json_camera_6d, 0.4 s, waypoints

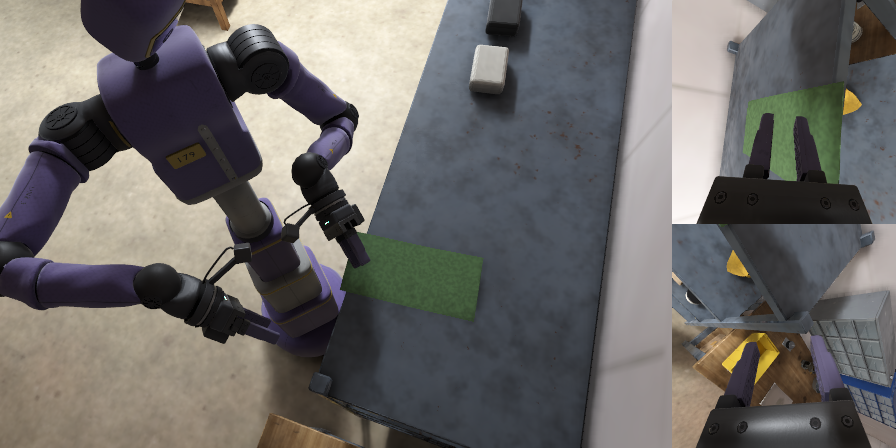R -110 166 713, 80 44 41, 37 18 -91, 48. L 41 61 790, 49 87 -3, -40 25 88, 19. Camera 2189, -11 -42 -90
{"right": {"position": [-0.110, 0.166, 0.713], "rotation": [0.473, -0.881, 0.022, 0.370, 0.176, -0.912], "gripper": 0.048}, "left": {"position": [0.041, 0.061, 0.790], "rotation": [-0.778, 0.421, -0.466, -0.396, 0.248, 0.884], "gripper": 0.019}}

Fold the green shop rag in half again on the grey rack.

{"right": {"position": [-0.111, 0.166, 0.713], "rotation": [0.474, -0.880, 0.022, 0.370, 0.176, -0.912], "gripper": 0.048}, "left": {"position": [-0.001, 0.050, 0.824], "rotation": [-0.822, 0.472, -0.319, -0.162, 0.344, 0.925], "gripper": 0.025}}
